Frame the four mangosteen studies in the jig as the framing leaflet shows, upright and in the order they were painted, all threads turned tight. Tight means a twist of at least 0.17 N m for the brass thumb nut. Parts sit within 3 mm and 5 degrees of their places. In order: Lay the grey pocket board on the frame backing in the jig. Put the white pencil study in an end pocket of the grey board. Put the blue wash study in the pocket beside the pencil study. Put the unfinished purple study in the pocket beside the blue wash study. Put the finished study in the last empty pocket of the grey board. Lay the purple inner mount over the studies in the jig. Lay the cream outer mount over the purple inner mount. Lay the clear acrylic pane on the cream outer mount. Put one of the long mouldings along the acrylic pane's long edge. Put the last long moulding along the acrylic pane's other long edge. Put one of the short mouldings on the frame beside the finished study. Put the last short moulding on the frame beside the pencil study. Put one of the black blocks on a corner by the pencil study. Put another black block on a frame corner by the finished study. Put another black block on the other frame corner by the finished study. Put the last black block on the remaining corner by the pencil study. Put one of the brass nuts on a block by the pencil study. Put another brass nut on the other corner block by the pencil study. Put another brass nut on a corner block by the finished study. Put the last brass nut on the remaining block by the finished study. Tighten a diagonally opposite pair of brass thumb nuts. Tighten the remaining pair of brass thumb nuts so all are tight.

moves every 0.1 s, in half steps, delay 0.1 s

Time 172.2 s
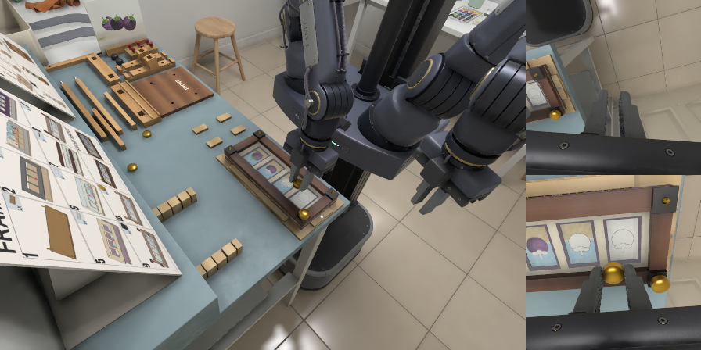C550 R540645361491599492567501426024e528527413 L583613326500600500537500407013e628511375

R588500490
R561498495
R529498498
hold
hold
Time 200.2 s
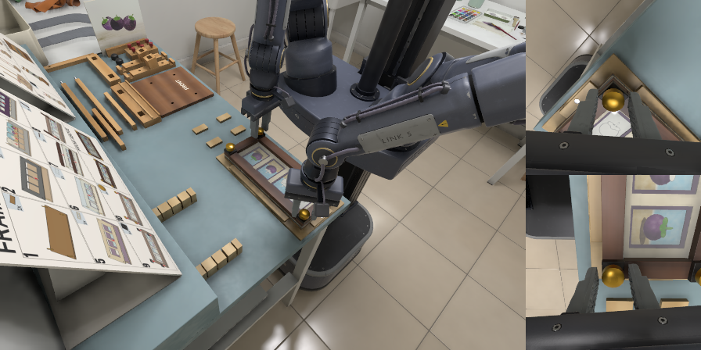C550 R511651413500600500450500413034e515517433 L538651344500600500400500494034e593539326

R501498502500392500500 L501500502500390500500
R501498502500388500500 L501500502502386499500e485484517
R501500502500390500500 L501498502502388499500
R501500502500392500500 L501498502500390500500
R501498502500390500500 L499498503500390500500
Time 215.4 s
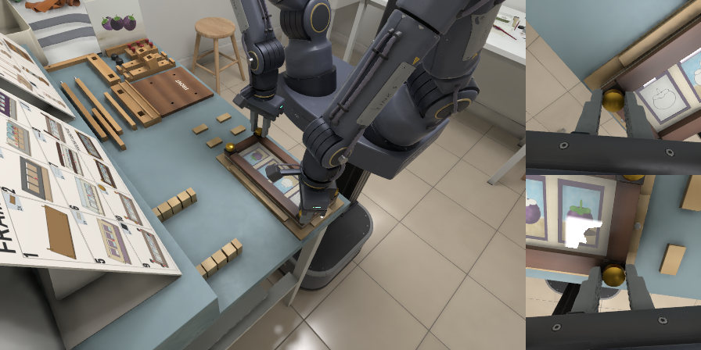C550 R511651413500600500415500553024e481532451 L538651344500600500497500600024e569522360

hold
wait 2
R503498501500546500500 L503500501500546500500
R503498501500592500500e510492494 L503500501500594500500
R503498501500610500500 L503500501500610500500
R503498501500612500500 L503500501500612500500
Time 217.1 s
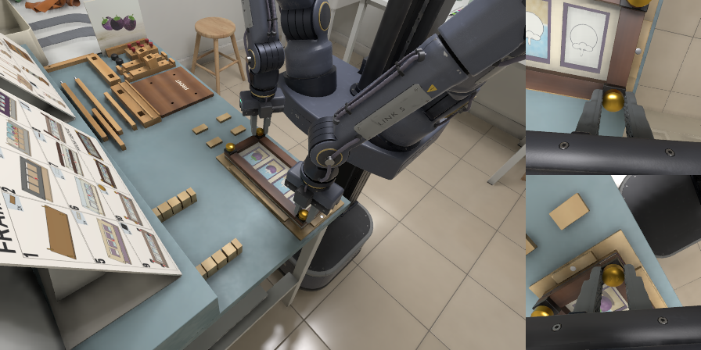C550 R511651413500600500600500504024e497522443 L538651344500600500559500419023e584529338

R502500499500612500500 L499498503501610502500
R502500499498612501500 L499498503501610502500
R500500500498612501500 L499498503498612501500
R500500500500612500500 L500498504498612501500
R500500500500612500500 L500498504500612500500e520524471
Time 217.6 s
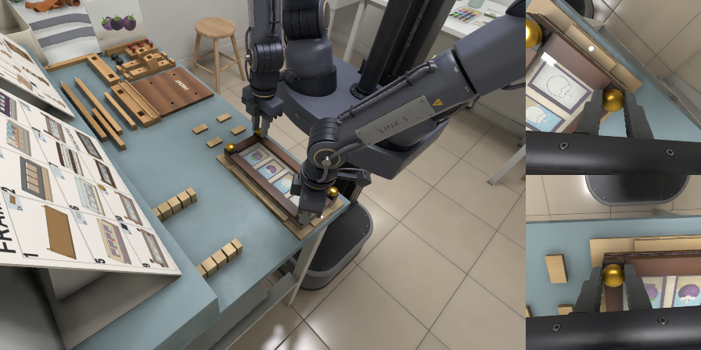C550 R512651413500600500553500415024e507519438 L538651343500600499460500408023e588534332

R500500500500610500500 L500498504500610500500
R500500500500610500500e528496485 L500498504501610502500
R500498500500612500500 L500498504500612500500
R500500500500610500500 L500498504500612500500
R500500500501612502500 L500498504500614500500
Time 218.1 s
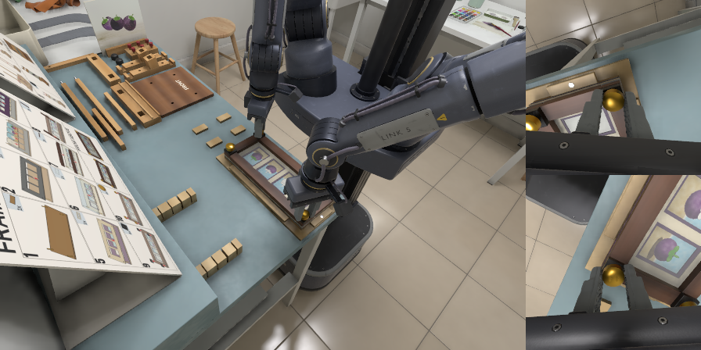C550 R511651413501600500453500412024e515517433 L538651344500600500401500489023e593540326

R501500502501608502500e527498483 L500498504500610500500
R501498502500608500510 L500498504500610500510
R501500502498612501500 L502498503500612500500
R501500502498606501500 L502498503500606500500e513524480
R501498502500566500500 L502498503500566500500
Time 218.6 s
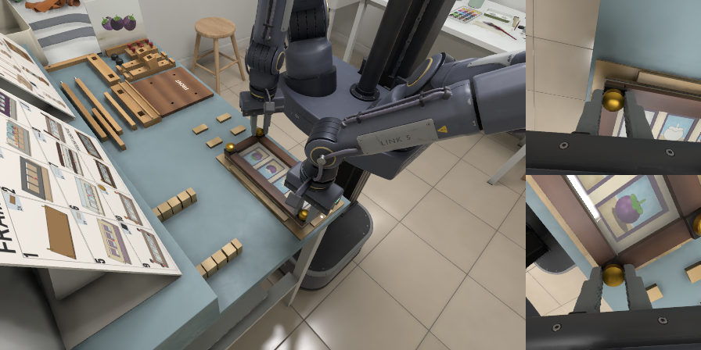C550 R511651413500600500400500496029e523517429 L538652344500600500440500580023e596545321

R501500502500514500500 L502498503500514500500
R502500503500456500500 L501500502500456500500
R500500504500410500500 L501500502500412500500
R499498503500392500500 L499498503500394500500
R501498502500386500500 L499498503503386501500
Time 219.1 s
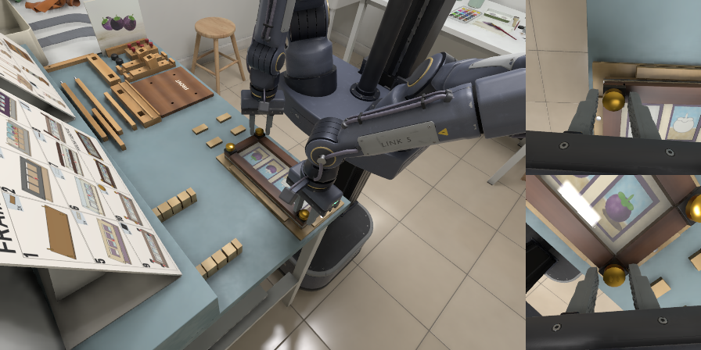C550 R511652413500600500404500471034e520517430 L538652344500600500423500564033e594542323

R501498502500386500500 L501498502501386502500e491484515
R501500502500390500500 L501498502500388500500
R501500502500392500500e464504518 L501498502502390499500
R501498502500390500500 L501498502502388499500
R499498503500390500500 L501498502500388500500
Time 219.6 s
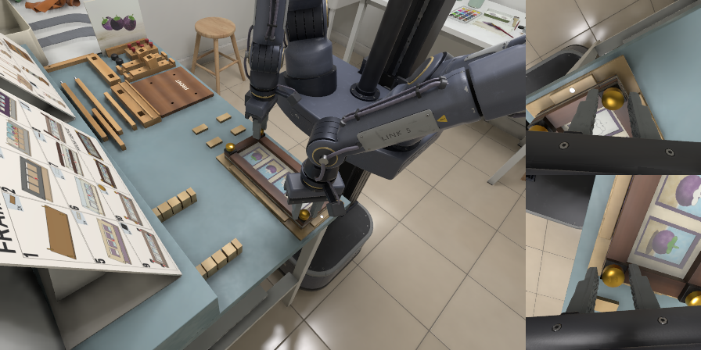C550 R511651413500600500478500402034e511518435 L538651344500600500407500464033e591537328

R501500502500388500500 L501498502500388500500
R501500502500392500500 L501500502502392499500
R501498502500392500500 L501500502502390499500e485486517
R501498502500390500500 L501498502500388500500
R501500502500390500500 L501498502500390500500
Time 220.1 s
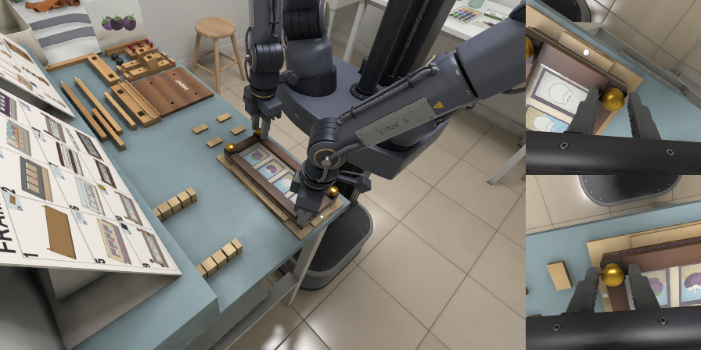C550 R511651413500600500574500433034e502520440 L538652344500600500485500401033e587532334

R501500502500390500500 L501498502502390499500
R501498502500392500500e462516522 L501498502502392499500
R501498502500390500500 L501498502500390500500
R501500502500388500500 L501498502500388500500
R501500502500390500500 L501498502500388500500e482490523
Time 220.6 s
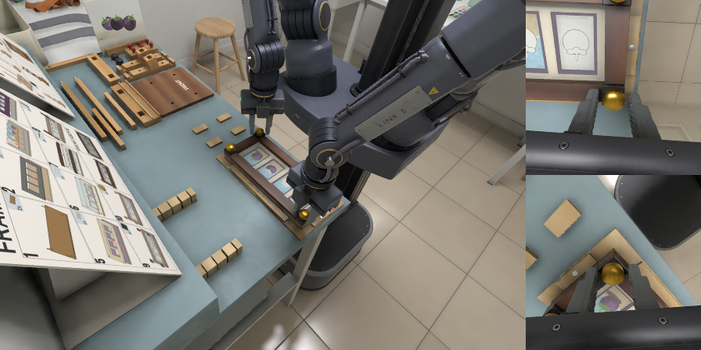C550 R511651413500600500595500530034e493524445 L538651344500600500578500437033e581527342

R501498502500390500500 L500498500500388500500
R501498502498388501500 L501500502502388499500
R501500502498388501500 L501500502500390500500
R503500501500390500500 L501498502500390500500
R500500500500388500500 L501498502501388502500
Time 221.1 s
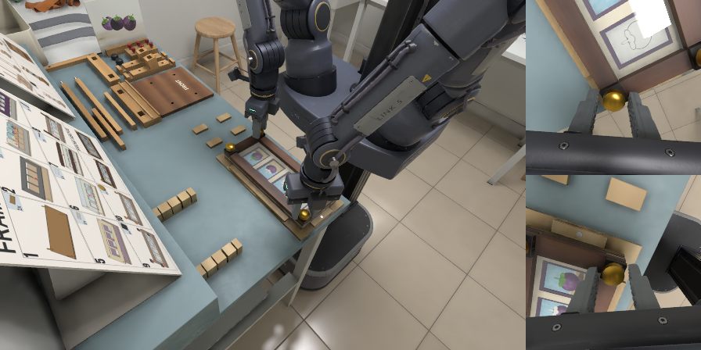C550 R511651413500600500522500598034e486528448 L538651344500600500593500537033e576524350

R500498500500390500500 L501500502500390500500
R501498502500388500479 L503500501500390500480e479496530
R501500502498390501500 L501498502500392500500
R503500501498398501500 L503498501500398500500
R501498502500436500500 L500498500500436500500
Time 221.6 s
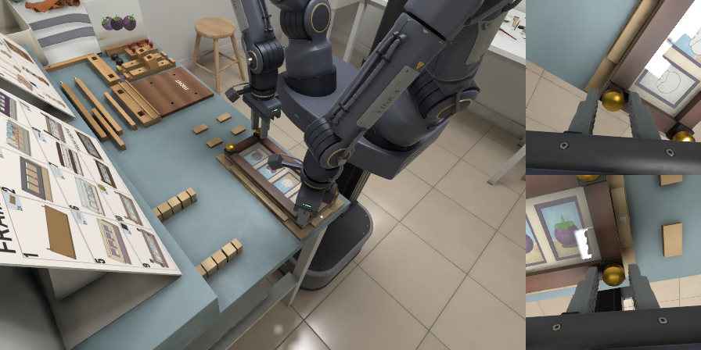C550 R511651413500600500427500568024e481532452 L538651344500600500515500599025e570522359

R503498501500478500500
hold
R503498501500500500500
hold
L503498501500500500500
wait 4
L504498500
hold
hold
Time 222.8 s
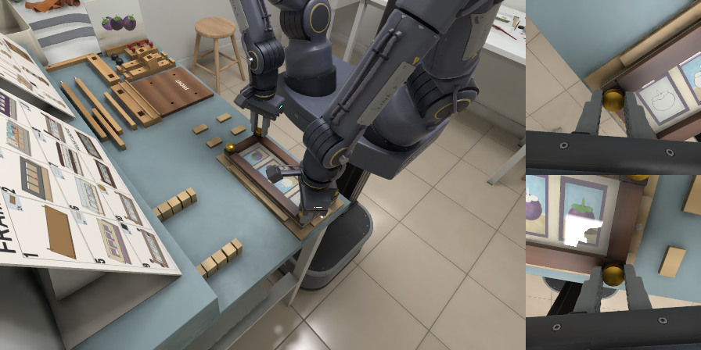C550 R511651413500600500415500553024e481532452 L538651344500600500497500600024e569522360

R503498501500546500500 L504498500500546500500
R503498501500594500500 L504498500500594500500
R503498501500612500500e514488492 L504498500500612500500
R503498501500610500500 L504498500500610500500
R503498501500610500500 L504498500498612501500
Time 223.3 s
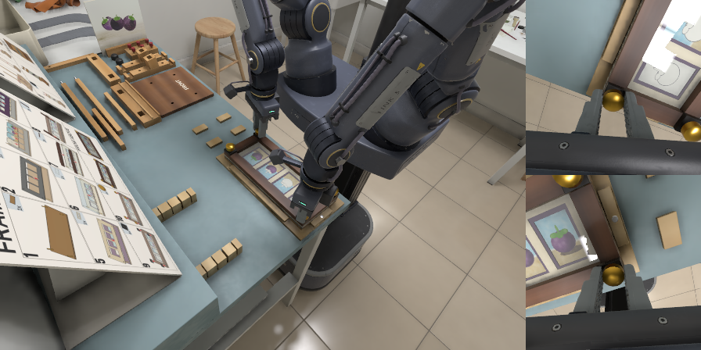C550 R511651413500600500476500597024e484529450 L538651344500600500566500575024e573523353

R503498501500610500500 L504498500498612501500
R503498501500610500500 L503498498498612501500
R503498501500610500500 L503498498498612501500
R503498501500610500500 L502498499498610501500
R503498501500614500500 L502498499498612501500e524516464
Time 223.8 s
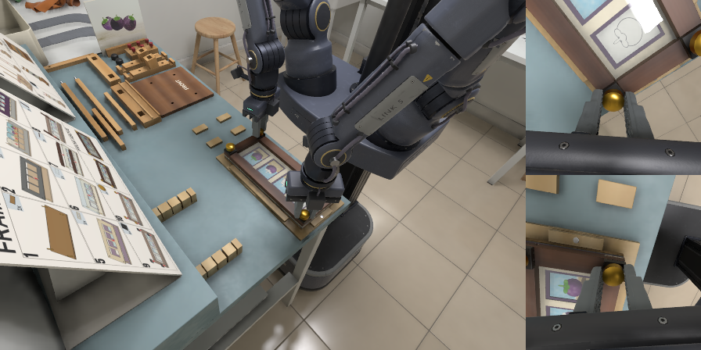C550 R511651413500600500571500570024e491525446 L538651344500600500598500481024e579526345

R502498499500612500500 L502498499498614501500
R502498499500612500500 L502498499498614501500
R502498499500612500500 L502498499498612501500
R502500499500610500500 L502498499498608501500
R502500499498610501500e526490486 L500498500500610500500
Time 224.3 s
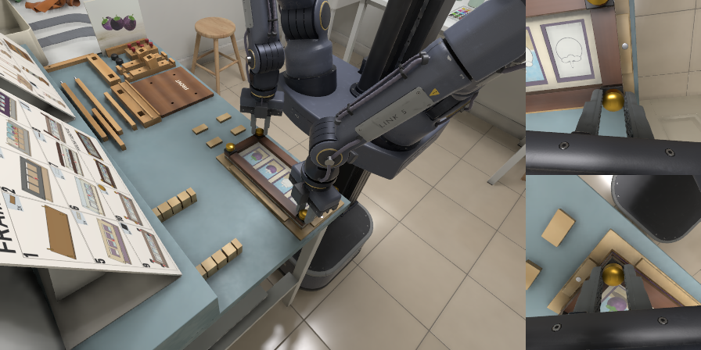C550 R511651413500600500597500474023e499521442 L538651344500600500532500405024e585530337

R501500502498614501500 L500498500500614500500
R503498501500612500500 L500498500498612501500
R501498502500612500500 L501498502498612501500
R501498502500610500500 L503498501500610500500
R503498501500612500500 L503498501500612500500e519524474
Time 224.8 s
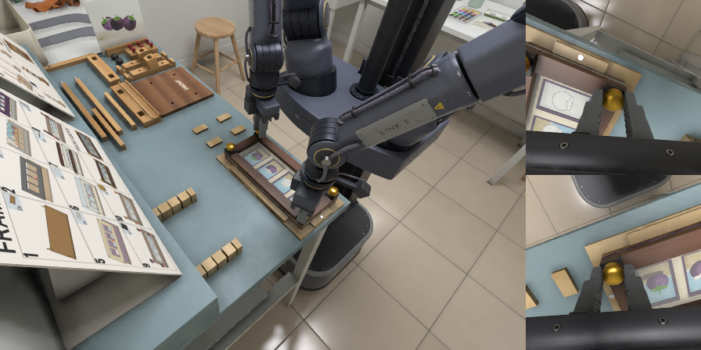C550 R511651413500600500527500404023e507518437 L538651344500600500435500424023e589535331

R502498499498614501500 L502498503498614501500
R502498499498614501500 L502498503498614501500
R502500499498614501500 L502498503498614501500
R500500500500614500500 L504498502500614500500
R500500500500614500500 L504498502500616500500e516526476
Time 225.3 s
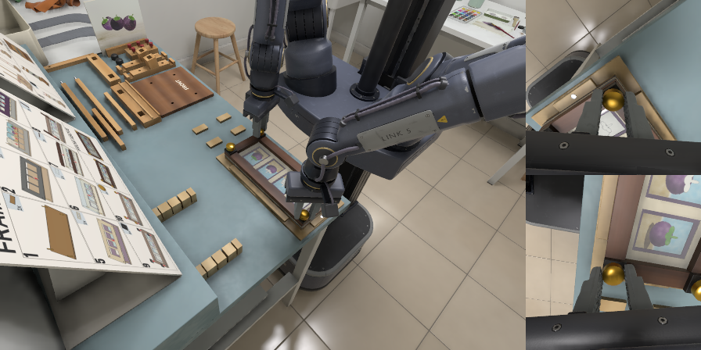C550 R511651413500600500429500429024e516517433 L538651343499600500402500518025e593540325

R499500498498614501500 L504500502499616498500
R499498498498612501500 L504500502500612500500
R500498500500604500500 L504500502500604500500
R501500502500564500500 L503500501498566501500
R501500502500522500500
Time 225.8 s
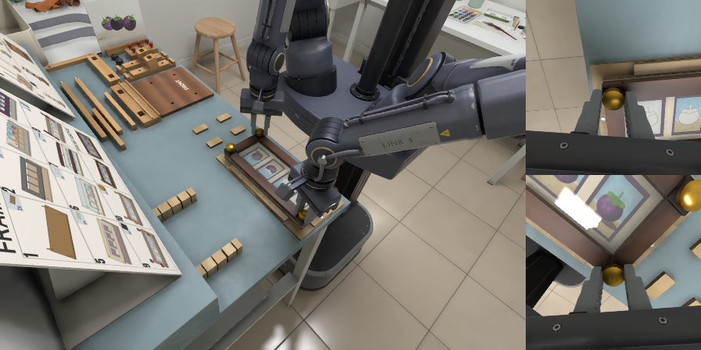C550 R511651413500600500401500512024e523517429 L538651344499600500455500589024e596545321

hold
hold
hold
R501500502500502500510 L506500501499500498510
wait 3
L501500502
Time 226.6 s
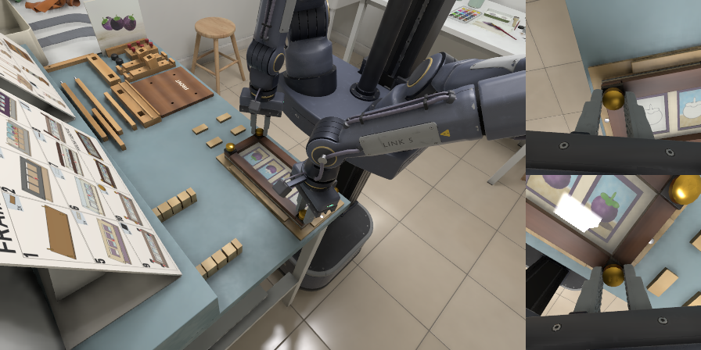C550 R511651413500600500401500514031e523517428 L538651344500600500456500590034e596545321

hold
R501496502500498500500 L499496503500498500500
R502486503500484500500 L501486502500484500500
R498476501498468501500 L502476503500468500500
R491468494498462501500 L510468512500462500500
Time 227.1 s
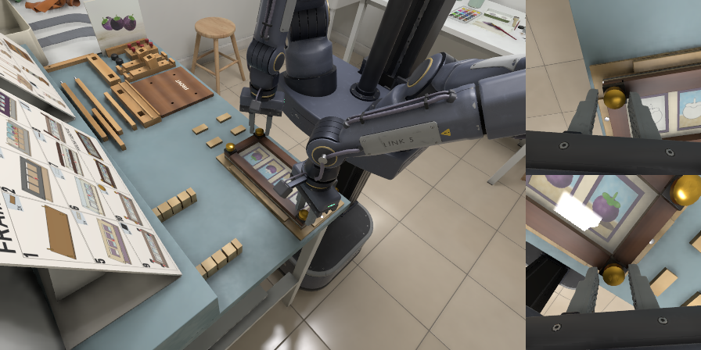C550 R511650413500600500400500506033e524515432 L538650343500600500449500586034e597543322

R480466484500462500500 L523466521500462500500e524470520
R460476466500462500500 L541476538500462500500
R443492451500462500500 L556490552502462499500
R435500446500462500500e450520480 L565498558502462499500
R439502448500462500500e450522480 L563502555500462500500
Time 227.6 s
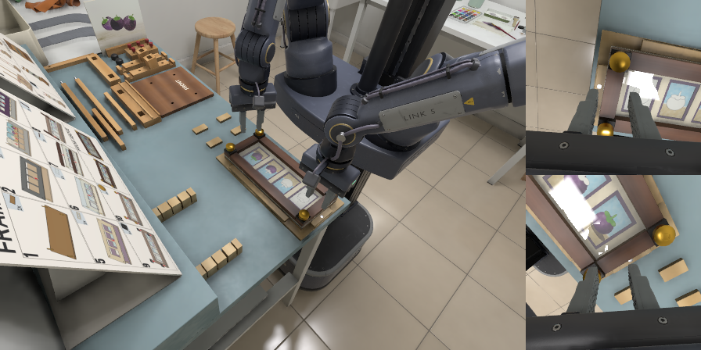C550 R501644404500600500405500470033e517516434 L548644352500600500422500562034e603533330

R452508457500460500500e457524480 L550508546500462500500
R468514471500460500500e465522482 L536516534502460499500
R483522485498462501500e471520483 L519522519502460499500
R494526494498462501500e474518485 L507526507500460500500
R500524500500462500500 L502524503500462500500
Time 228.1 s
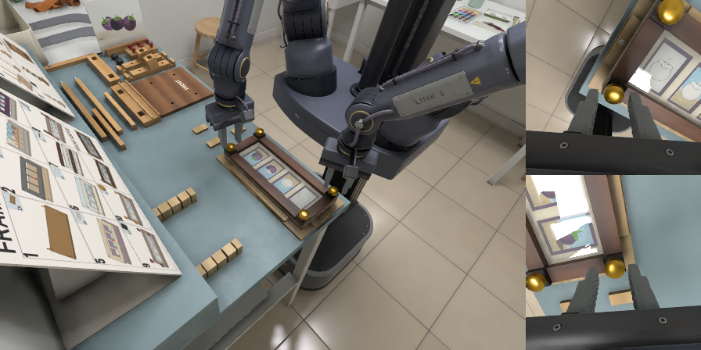C550 R492648395500600500422500437033e508522429 L558648361500600500404500529034e600531332

R501514502500458500500 L501516502500458500500
R502506503498434501500 L501506502500434500500
R502502503498408501500 L501502502500408500500
R501500502500396500500 L499500503500394500500
R499498503500396500500 L501498502502394499500e494492509
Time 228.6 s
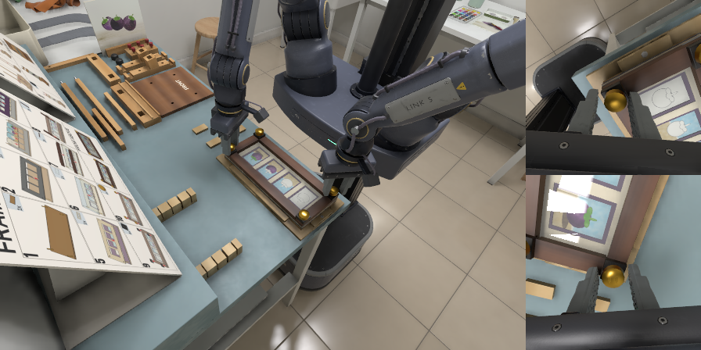C550 R492651395500600500475500403033e501524432 L558651361500600500406500467034e596530334

R499498503500396500500 L501498502502394499500
R501498502500394500500 L501500502500394500500
R501500502500394500500 L501500502500394500500
R501500502500396500500 L501498502500396500500
R503500501500394500500e464518522 L501498502500394500500e493492511
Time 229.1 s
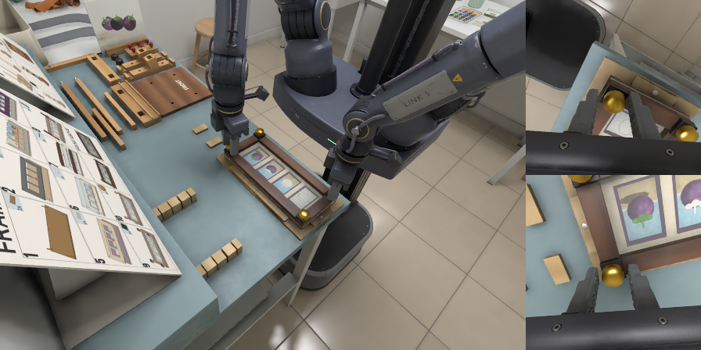C550 R492651395500600500568500427033e492527438 L558651361500600500477500403034e593527338

R501498502500392500500 L501498502502392499500
R501498502500392500500 L501500502502392499500
R501498502500394500500 L498500501500394500500
R501500502500396500500 L501498502500394500500
R500500500498396501500 L501498502500394500500
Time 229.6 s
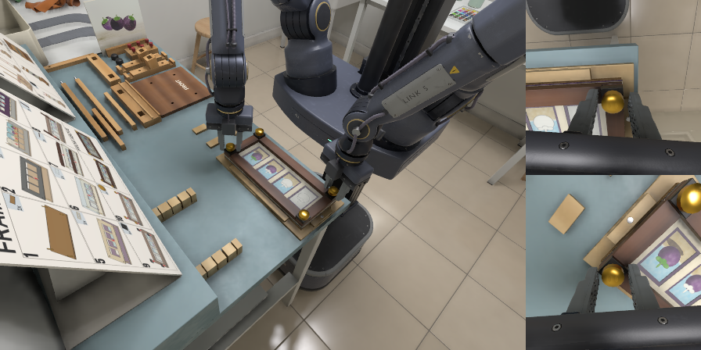C550 R492651395500600500598500519033e484531443 L558651361500600500571500429034e590524343

R500500500498394501500 L501500502500394500500
R501500502500394500500 L501500502500394500500e489492516
R501498502500392500500 L501500502500392500500
R501498502500394500500 L501500502501394502500
R501498502500394500500 L501498502501394502500
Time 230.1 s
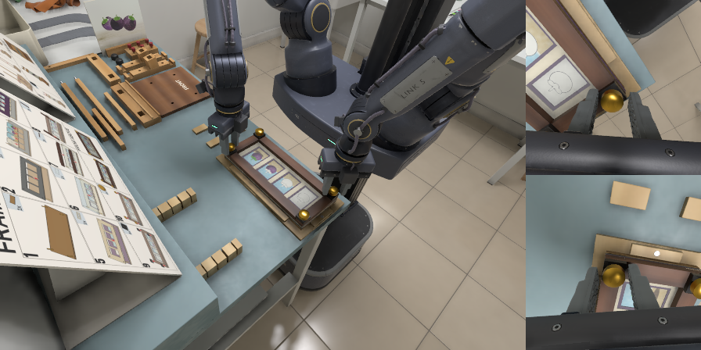C550 R491651395500600500536500593033e478536448 L558651361500600500598500522034e587521349

R503500501498394501500 L503498501502394499500
R503500501498392501500e476524515 L503500501502392499500e472486541
R501500502500394500480 L501500502500394500479e458484562
R501498502500394500500 L501498502500396500500e457486567
R501498502498402501500 L501498502500402500500
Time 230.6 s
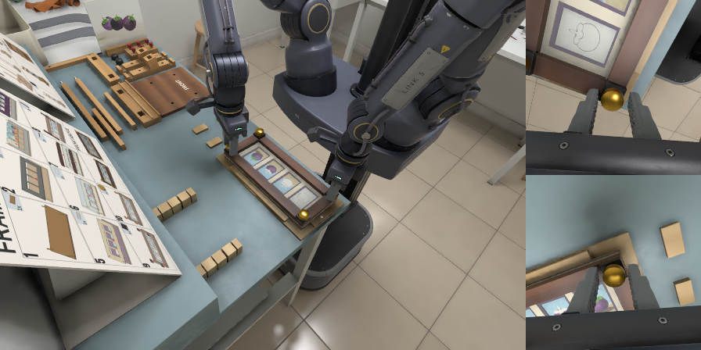C550 R491651395500600500441500581033e472542452 L558651362500600500534500594034e579517362

R503498501498436501500 L500500500500436500500e477496535
hold
hold
hold
hold
hold
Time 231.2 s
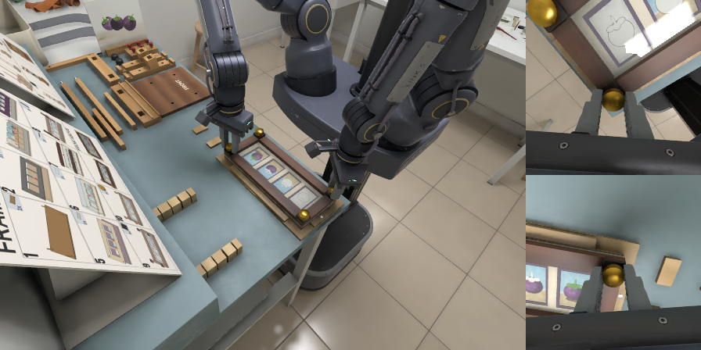C550 R491651395500600499415500553023e471544453 L558651362500600500497500600024e576516366

R503500501500546500500 L502500499498546501500e497500499
R503500501502592499500 L503500501498592501500
R503500501502610499500 L503500501500610500500
R503500501500612500500 L503500501500612500500
R503500501500614500500e519482486 L501500502498614501500
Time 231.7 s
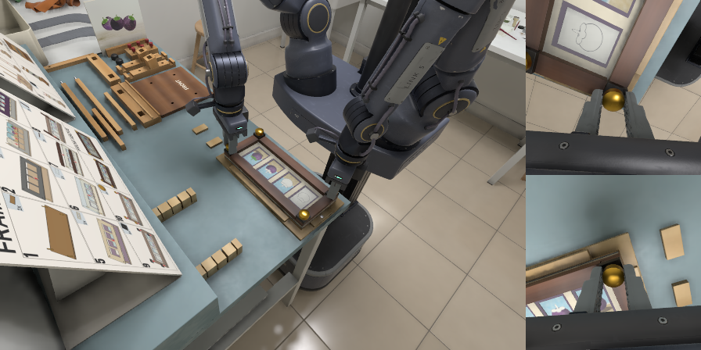C550 R491651395500600500475500597023e475539450 L558651361500600500566500575024e578517362

R503500501500612500500 L501500502498612501500
R503500501500612500500 L501500502498610501500
R503500501500610500500 L504500502500610500500
R503500501500610500500 L504500502500610500500
R503500501500610500500 L504500502500608500500
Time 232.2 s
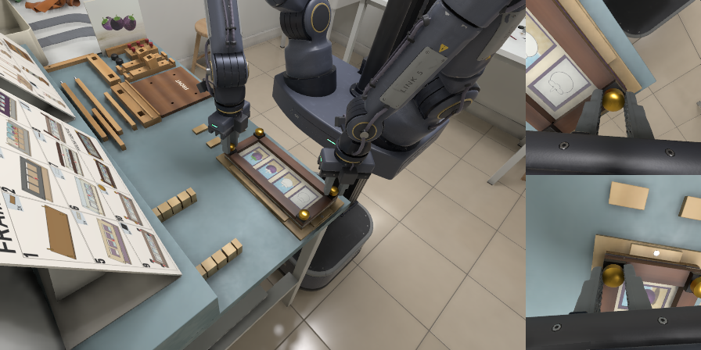C550 R491651395500600500572500570023e481533446 L558651361500600500598500479024e583519355

R502500499500610500500 L504500502500608500500
R502500499500610500500e520488483 L504498502500610500500
R502500499500612500500 L504498502500612500500
R502500499500610500500 L504498502500610500500
R502500499499610498500 L506500501500610500500
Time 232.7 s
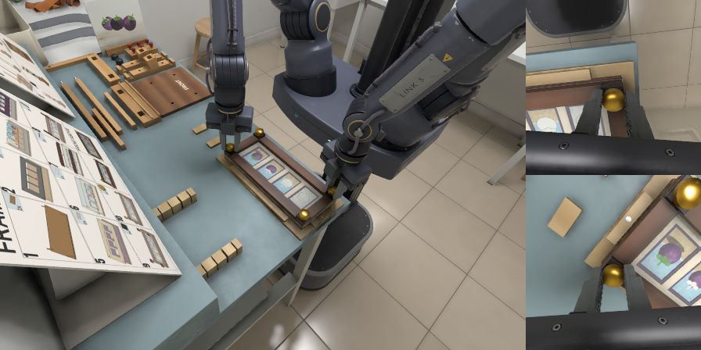C550 R492651395500600500597500474023e488529441 L558651361500600500532500405024e587522347

R502500499500612500500 L506500501500612500500
R500500500500610500500 L506498501500610500500
R500500500500612500500 L506498501500610500500
R500500500498612501500 L504498500498610501500
R501500502498610501500 L504498500498610501500e515514474
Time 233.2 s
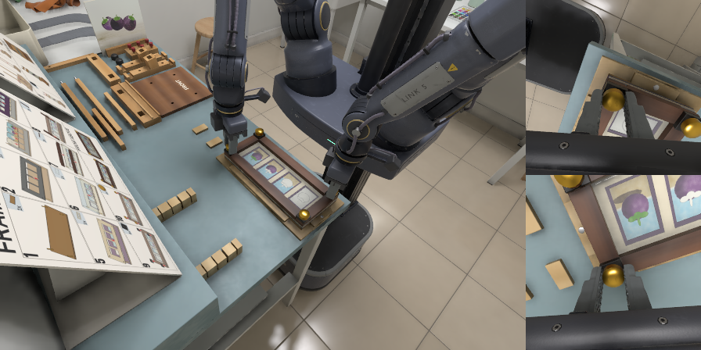C550 R492651395500600500525500403023e497525435 L558651362500600500433500425024e591525341

R501500502500610500500 L504498500498610501500
R501500502500612500500 L504498500497610499500
R501500502500610500500e531496478 L504498500497608499500
R501500502500610500500 L504498500498610501500
R501500502500612500500 L504498500498612501500
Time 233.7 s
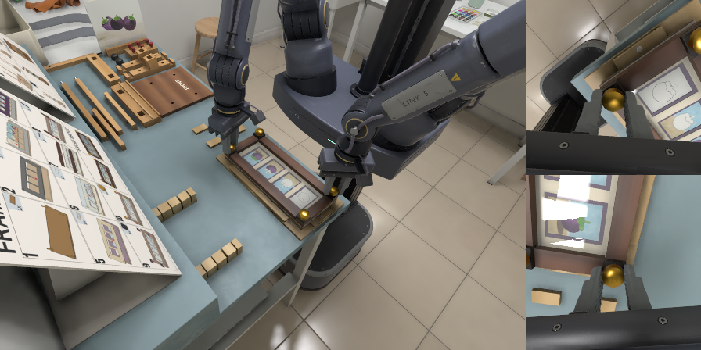C550 R492651395500600499428500430023e506523428 L558651362500600500402500520024e594528336

R501500502500610500510 L503498498498610501510
R501500502500610500500 L503498498498610501500
R501500502500602500500e530502476 L502498499498602501500
R501500502500562500500 L502498499500562500500
R501500502502514499500 L503498501500514500500
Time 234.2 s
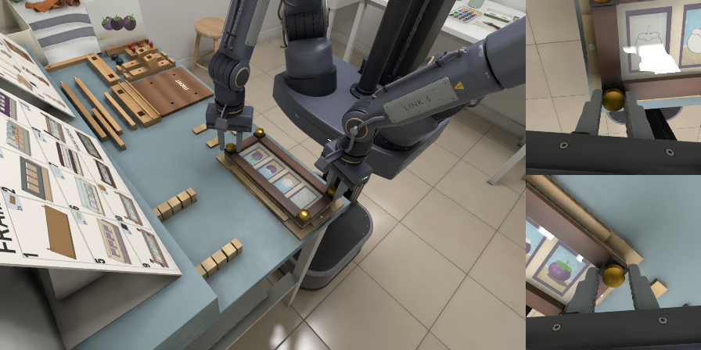C550 R492651395500600499401500513033e515523423 L558651361500600500455500589034e597531332

R501498502500456500500 L502500503500458500500
R501498502500412500500 L501500502500412500500e494494509
R499498503500392500500 L499498503500392500500
R501498502500386500500 L501498502500386500500
R501500502500390500500 L501498502500390500500
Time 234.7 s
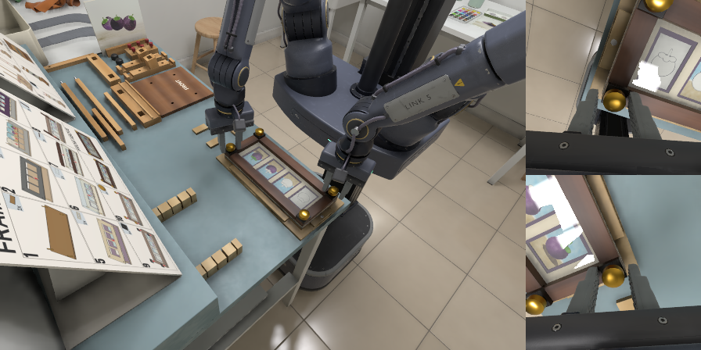C550 R492651395500600500419500441033e508523427 L558651361500600500406500535034e595529335

R501500502500392500500e459506525 L501500502502390499500
R500498500498388501500 L501500502502386499500
R501498502498388501500 L499498503500388500500
R502498503500390500500 L501498502500390500500
R501498502500390500500 L501500502502390499500e490492514
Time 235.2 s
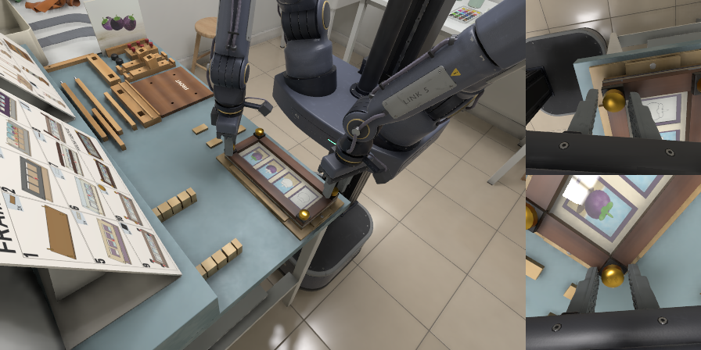C550 R492651395500600500510500400033e498525434 L558651361499600500423500437034e592525341

R500500500500390500500 L501500502502388499500
R501500502500392500500 L501500502500390500500
R501498502500390500500 L501498502500390500500
R501498502500390500500 L501498502502390499500
R501500502500388500500 L501498502502388499500e487492517
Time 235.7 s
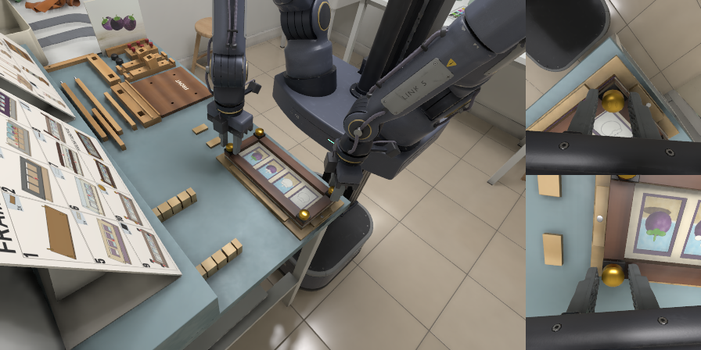C550 R492651395500600500591500459033e489528440 L558651361500600500517500401034e588522346

R501500502501392502500 L501500502500390500500
R501498502501388502500 L501500502500388500500
R501498502500388500500e467522523 L503500501502390499500
R501500502500390500500 L503498501502390499500
R501500502500392500500 L501498502500390500500
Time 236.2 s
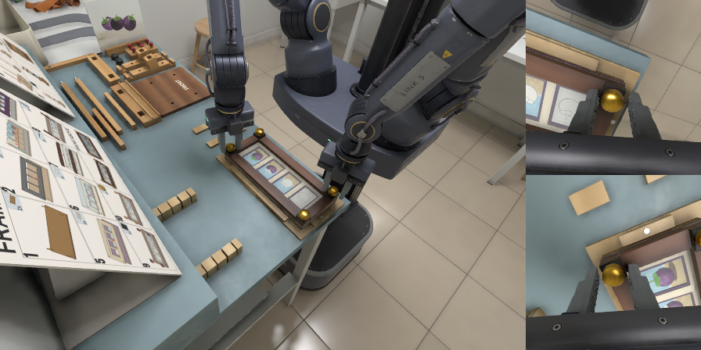C550 R491651395500600500581500559033e481533445 L558651361500600500594500466034e584519353

R503498501500392500500 L501500502500392500500
R501498502500388500500 L501500502500390500500e481494526
R501500502500390500500 L501498502500390500500
R503500501500392500500 L501498502500390500500
R503498501500390500500 L501500502500390500500
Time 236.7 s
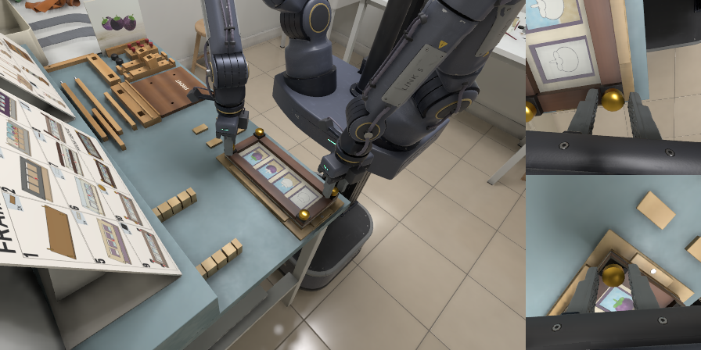C550 R492651395500600500490500600033e475539449 L558651361500600500576500564034e579517362

R501498502500390500480 L500500500500392500479
R500500500500390500500e476526518 L503500501502392499500
R500500500500396500500 L503498501500396500500e479498534
R500498500498436501500 L503498501500436500500
R501498502498476501500
